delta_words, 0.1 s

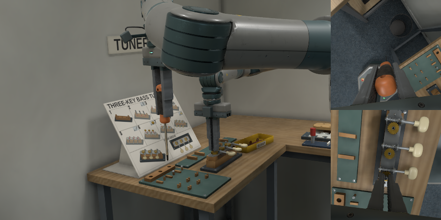R 156 393 1283, 1 100 0, 81 0 -59, 8. L -13 176 913, 1 100 0, -44 0 90, 33. Base. Camera 475, -1 19 98, 100 6 0

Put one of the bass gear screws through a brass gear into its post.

R down 4 tipaway 0 close 8 L right 0 close 10 B500500500
